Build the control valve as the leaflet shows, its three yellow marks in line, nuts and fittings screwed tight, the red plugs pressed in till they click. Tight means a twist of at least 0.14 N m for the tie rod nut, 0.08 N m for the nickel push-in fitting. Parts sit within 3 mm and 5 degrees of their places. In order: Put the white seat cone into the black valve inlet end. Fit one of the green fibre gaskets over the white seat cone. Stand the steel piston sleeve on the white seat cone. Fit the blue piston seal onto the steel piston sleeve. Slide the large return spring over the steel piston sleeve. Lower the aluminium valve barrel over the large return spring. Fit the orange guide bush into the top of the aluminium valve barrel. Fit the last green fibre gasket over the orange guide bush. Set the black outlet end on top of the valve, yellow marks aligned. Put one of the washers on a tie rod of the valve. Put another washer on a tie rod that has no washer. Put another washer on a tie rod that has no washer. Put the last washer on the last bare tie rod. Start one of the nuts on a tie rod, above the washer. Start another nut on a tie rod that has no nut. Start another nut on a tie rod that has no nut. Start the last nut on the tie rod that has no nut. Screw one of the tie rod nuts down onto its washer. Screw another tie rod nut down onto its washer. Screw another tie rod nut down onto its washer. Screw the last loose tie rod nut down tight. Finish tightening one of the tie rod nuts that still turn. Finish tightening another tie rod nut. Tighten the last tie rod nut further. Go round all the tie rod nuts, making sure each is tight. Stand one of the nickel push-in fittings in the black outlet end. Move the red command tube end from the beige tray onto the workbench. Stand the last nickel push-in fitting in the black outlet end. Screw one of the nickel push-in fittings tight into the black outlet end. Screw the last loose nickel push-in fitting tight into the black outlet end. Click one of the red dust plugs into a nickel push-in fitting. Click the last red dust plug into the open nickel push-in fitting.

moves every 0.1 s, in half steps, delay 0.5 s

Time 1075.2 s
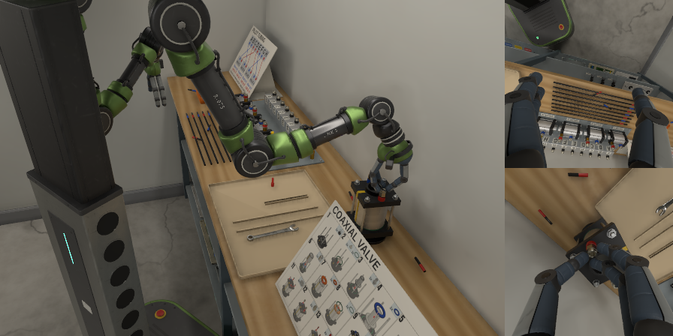C533 R596678491499600500405499532005t500491646i512519649m488508646e498643478 L409665619500600500456500590126t500575645i512426647m488426647e376650539

R498482499496476499500t500503498i500482491m500502502
R505478498498396499500t500505498i500481491
R508482494498356499500
R510494497501340498500t500499501i500506502m500499498
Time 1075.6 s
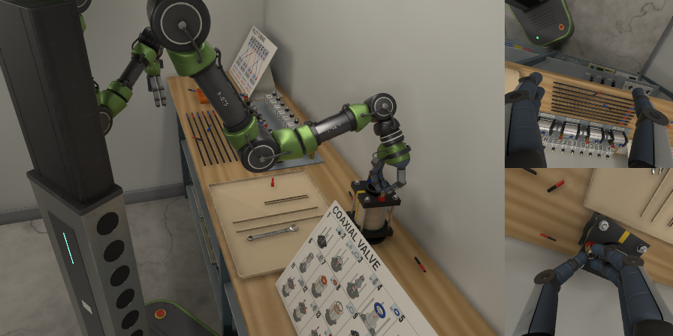C533 R595679491499600502441498581003t500490646i512512648m488508646e504639481 L409665619500600500456500590126t500575645i512426647m488426647e376650539

R504512501499350496500i500509504
R499520504499432496500
R494522500499528496500m500500499
R496518494501606498500i500503501
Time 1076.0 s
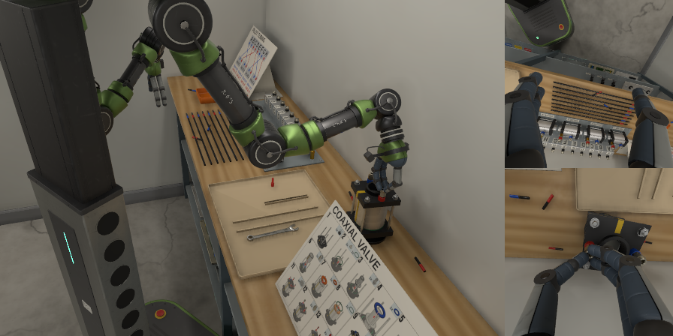C533 R595677491499600501453499588000t500492645i512504645m488509649e505639482 L410665619500600500456500590126t500575645i512426647m488426647e376650539

R499514491500646500500i500506502m500502501
R499508491498662499500i500511505m500504503
R496504494498652499500i500515506m500504504
R494494498496572499500i500517507m500504504
